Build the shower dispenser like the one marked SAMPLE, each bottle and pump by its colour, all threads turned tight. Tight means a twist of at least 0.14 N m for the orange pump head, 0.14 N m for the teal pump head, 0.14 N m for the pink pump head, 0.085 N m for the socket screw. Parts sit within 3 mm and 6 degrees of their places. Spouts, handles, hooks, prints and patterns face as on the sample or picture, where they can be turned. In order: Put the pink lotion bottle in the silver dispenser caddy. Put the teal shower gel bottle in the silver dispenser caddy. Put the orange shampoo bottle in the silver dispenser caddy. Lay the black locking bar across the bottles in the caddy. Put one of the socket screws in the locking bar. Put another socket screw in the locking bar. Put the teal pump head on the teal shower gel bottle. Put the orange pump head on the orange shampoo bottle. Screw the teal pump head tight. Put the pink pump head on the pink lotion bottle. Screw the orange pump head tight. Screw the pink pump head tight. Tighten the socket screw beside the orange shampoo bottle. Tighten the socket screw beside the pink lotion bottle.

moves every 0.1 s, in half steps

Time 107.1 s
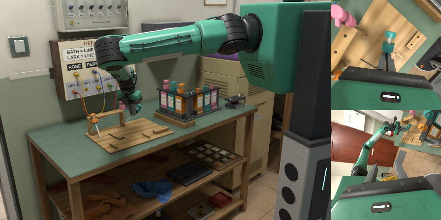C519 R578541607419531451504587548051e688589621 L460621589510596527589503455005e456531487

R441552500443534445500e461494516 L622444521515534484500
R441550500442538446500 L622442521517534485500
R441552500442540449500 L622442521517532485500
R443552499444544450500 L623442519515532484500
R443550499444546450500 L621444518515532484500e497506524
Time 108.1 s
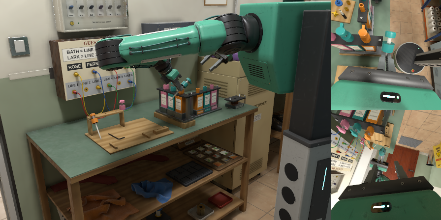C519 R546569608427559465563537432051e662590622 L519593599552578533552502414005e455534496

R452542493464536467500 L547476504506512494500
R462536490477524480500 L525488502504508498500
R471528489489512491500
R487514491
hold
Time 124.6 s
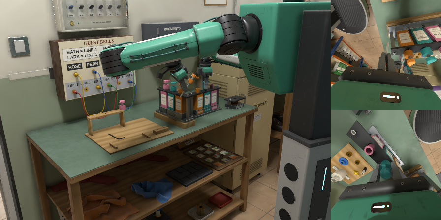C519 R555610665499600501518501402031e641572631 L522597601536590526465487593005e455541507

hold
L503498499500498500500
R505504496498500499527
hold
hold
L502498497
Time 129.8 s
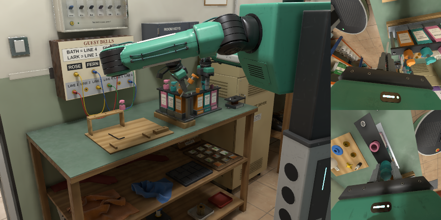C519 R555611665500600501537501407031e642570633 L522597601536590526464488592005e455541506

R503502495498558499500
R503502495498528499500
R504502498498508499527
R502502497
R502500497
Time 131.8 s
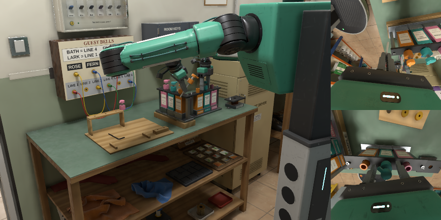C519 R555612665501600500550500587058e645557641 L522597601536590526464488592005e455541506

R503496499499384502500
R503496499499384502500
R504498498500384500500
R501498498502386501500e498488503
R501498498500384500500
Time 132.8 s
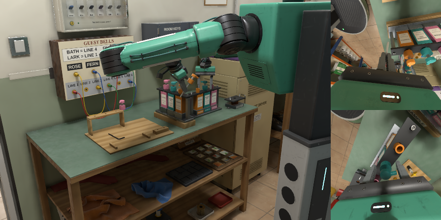C519 R555611665500600500400500501058e646548644 L522597601536590526464488592005e455541506

R503498499500384500500
R503498499500386500500
R503498499500394500500
R503498499500412500500
R502498497500442500500
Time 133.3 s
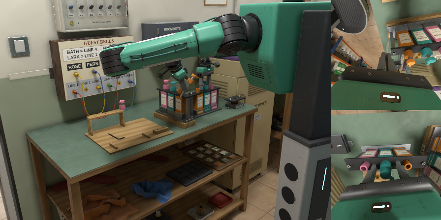C519 R555612665500600500438500422058e646544645 L522597601536590526464488592005e455541506

R502496497500472500500
hold
R503498499
R503498499500502500469
hold
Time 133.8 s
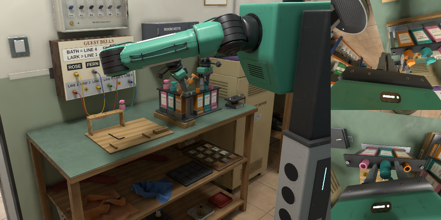C519 R555612665501600500443500418039e646544645 L522597601536590526464488592005e455541506

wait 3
R503498499500500500495
hold
hold
R504498498502528501500e499510497
R504498498502562501500
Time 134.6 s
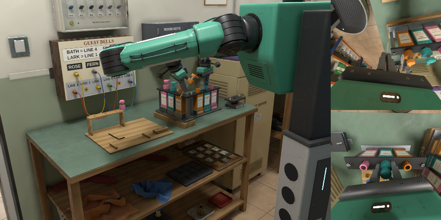C519 R555612665500600500433500426031e646544645 L522597601536590526464488592005e455541506

R503498499500592500500
R503498499500610500500
R503498499500620500500
R504500498500622500500e497520493
R504500498500622500500
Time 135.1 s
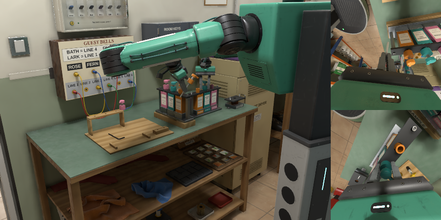C519 R555612665500600500402500518031e646548644 L522597601536590526464488592005e455541506

R504500498500620500500
R504500498500620500500
R504500498500622500500
R502500497500622500500e492524490
R502500497500622500500
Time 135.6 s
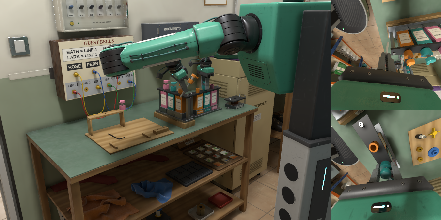C519 R555612665500600501471499596031e646552643 L522597601536590526464488592005e455541506

R502500497500622500500
R504500498498620499500
R504500498498620499500
R502500497500618500500e490526486
R502500497500602500500
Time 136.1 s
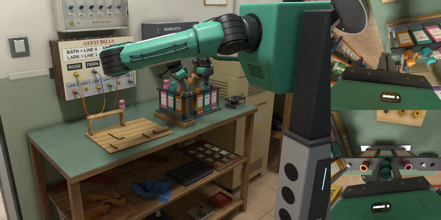C519 R555612665500600501570499571031e646558640 L522597601536590526464488592005e455541506

R504500498500580500500
R503500499500546500500
R503500499500518500527
hold
hold
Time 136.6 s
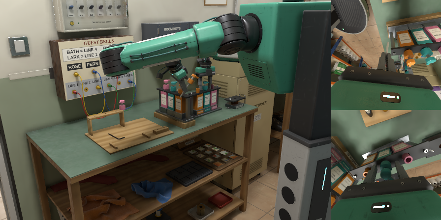C519 R555612665500600500588499548058e645560639 L522597601536590526464488592005e455541506

hold
R503498499500494500500
R504498498500470500500
R501496498499444502500
R503496499499430502500
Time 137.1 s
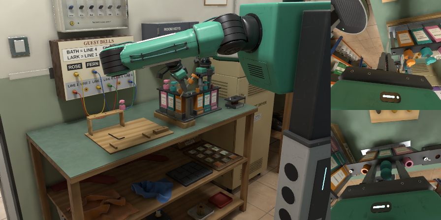C519 R555612665500600500572500570058e645559640 L522597601536590526464488592005e455541506

R503498499500432500468
R504498498500458500500
R503498499500484500500
R503498499
hold
hold
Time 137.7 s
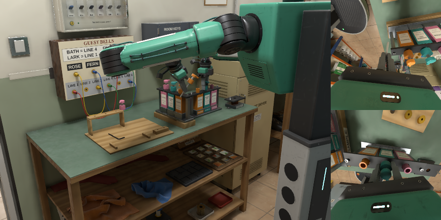C519 R555612665500600500551500586031e646557641 L522597601536590526464488592005e455541506

R503498499502520501500
R503498499502542501500
R504498498500562500500
R504498498500572500500
R504498498500568500500e492518490
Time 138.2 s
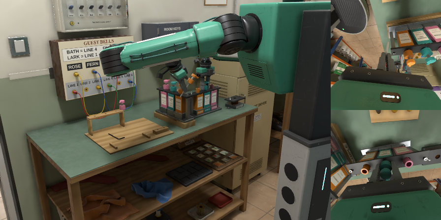C519 R555612665500600500580500560031e646559640 L522597601536590526464488592005e455541506

R503498499500554500521
R503498499500532500500
hold
hold
hold
hold
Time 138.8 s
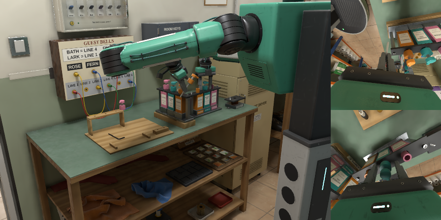C519 R555612665500600500593500537052e645561639 L522597601536590526464488592005e455541506

R502482497
R502462497
R502442497
R502434497500498500500
R501442491501492503500
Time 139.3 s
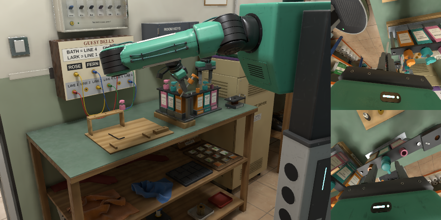C519 R555602665500600500593500538052e645556641 L522597601536590526464488592005e455541506

R497454482501482506500
R494460465501468510500
R488456448503454514497
R481452429506438520500
R477452417508426524500
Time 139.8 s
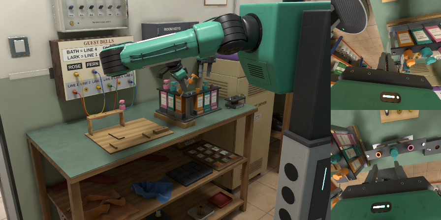C519 R552590654489599501574507567049e649554643 L522597601536590526464488592005e455541506

R478456412510420525500
R477458409513420525500e510508499
R477460409514420526500
R475460406517420525500
R475460408522422526500
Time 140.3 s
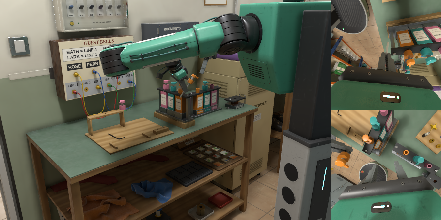C519 R546580631467594497509506599049e652555643 L522597601536590526464488592005e455541506

R477458407525422528500
R479464411527426529500
R479470413528430530500
R484482425526442526500
R487492439522454521500
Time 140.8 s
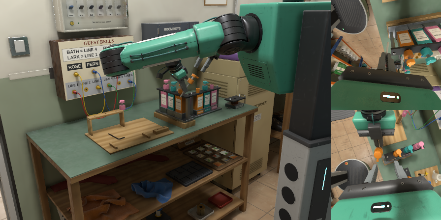C519 R540571608448585492450477583049e651554643 L522597601536590526464488592005e455541507

R488504459514470511500
R487512475509482508500
R487522487
R485526493502496501500
R490516496
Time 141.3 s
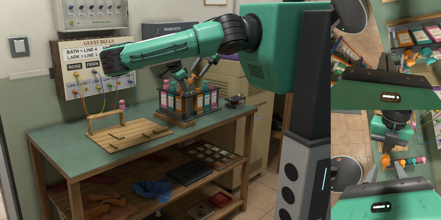C519 R535576602444582490439467572049e649557641 L522597601536590526464488592005e455541507

R498504499500500500500
hold
hold
hold
hold
hold
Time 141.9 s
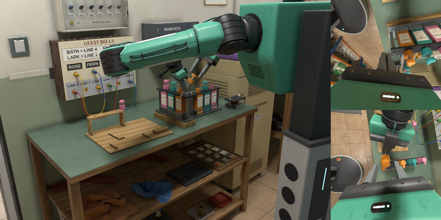C519 R535576602444582490439467572049e648557641 L522597601536590526464488592005e455541507

R493510496497500501500
R484522492496500500500
R479530492496502500500
R479530492
R481528493
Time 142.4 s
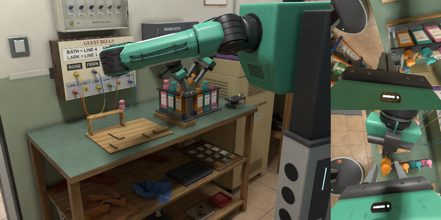C519 R530583600444582488439469573049e645560639 L522597601536590526464488592005e455541507

R484524495500500500500
R493514496
R499504497
hold
R503498499500500500460
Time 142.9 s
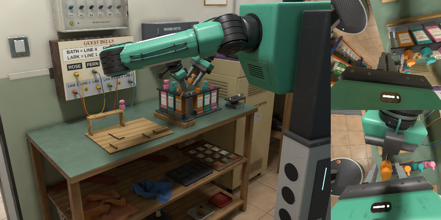C519 R528586599444582488439469573049e644562638 L522597601536590526464488592005e455541507

R503498499500500500460
R503498499500500500460
R504498498500500500490
R504498498500500500490
R504498498500500500490
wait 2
L503498499500500500525
hold
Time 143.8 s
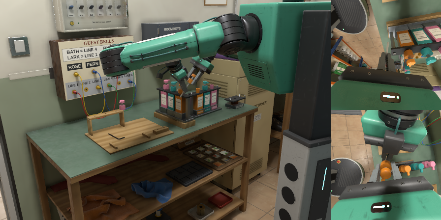C519 R528586600444582488439469573031e644562638 L523597601536590526464488593005e455541507

hold
hold
hold
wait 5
R505484510498506496500 L497484493
R508470524495512492500 L490468489
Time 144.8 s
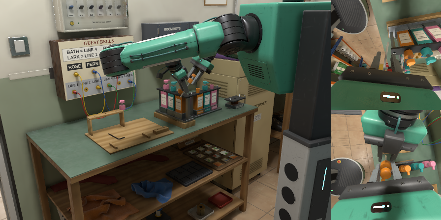C519 R528585600445583488440471574031e643561638 L522596601536590526464488593030e455541506

R515454540490520486500 L480456487501504503500
R520442553489528481500 L474454488502510504520
R524430567487536475500 L467470496506524509500
R525426573487540473500 L457492504507538514500
R522438569486538474500 L443508511510554521500
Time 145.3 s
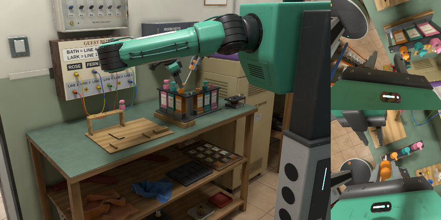C519 R533570616458591492459489590031e641549642 L514588599534591523480483597050e454536502

R522460559488532478500e487466506 L433514516514564523500
R519490555493530481500 L426516519516572527500
R520512558496534481500 L422518519516578527500
R525528576497544475500 L421518520515580529500
R530538590498552470500 L421518520513580527500
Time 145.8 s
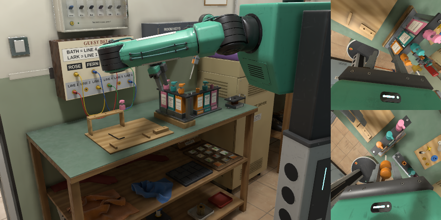C519 R537569633476597496489501599031e639542644 L494593604526595515547474584050e455538506

R531540593498554470500 L419518519512580526500e500498526
R529536588498552473500 L419518519511582524500
R525532568500542478500 L419516519509582523500
R521532549501532484500 L419518519506584520500
R512534526502518489500 L419516519503582518500
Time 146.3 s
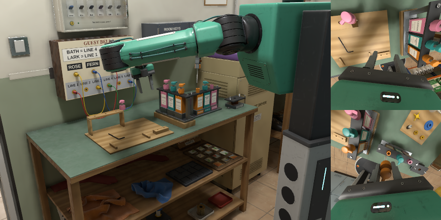C519 R543579653497600500531501595031e636540643 L471598610515599507595484527050e455538512

R507536512 L422518519501582517500
R503524502 L419518519501584517500
R504506500500500500500 L421516520499584516500
R504496498 L424514518499580516500
L433514516499570513500
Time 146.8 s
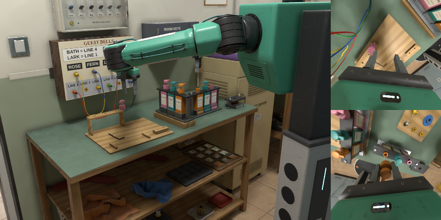C519 R544584655500600501534499594031e636542642 L450603615504600499589496455050e456540522

L444516514498558511500
L459520512499544509500
L475528505500528507500
L490530501500512504500
L499518497499504502500
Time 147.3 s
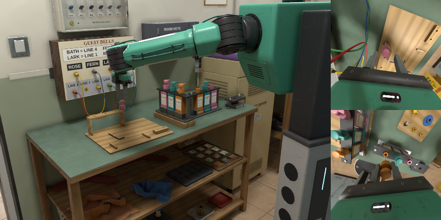C519 R544584655500600500534500594031e636542643 L440610617497600497568500427050e458541527

hold
L503498499
hold
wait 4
R501514498 L502510497502504501500
R501532498499500502500 L502526494502508501500
